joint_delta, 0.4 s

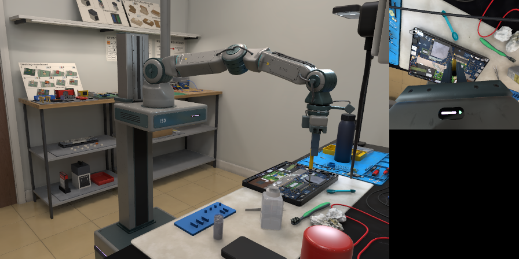R joints -19 78 -48 39 49 75 142, 774 71 133, 2 0 -100, 47 -88 0, 10. Torso joints 560. Base. Camera 1150 -848 409, -69 69 -23, 70 71 2

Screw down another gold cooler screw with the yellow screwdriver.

R503488530510467490279490
